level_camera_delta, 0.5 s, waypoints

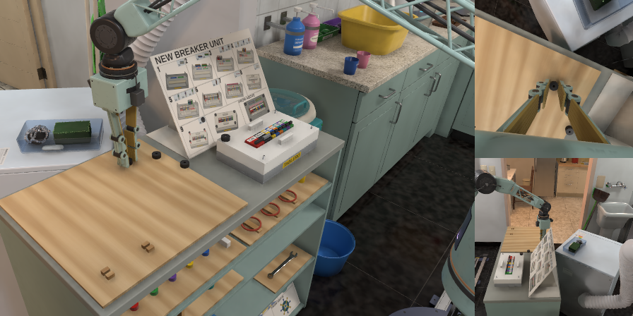R -263 642 957, 0 100 0, 44 0 90, 24. Base. Camera 1511, 3 55 83, 100 -6 0

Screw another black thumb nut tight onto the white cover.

R558440495500445500489 B500500500
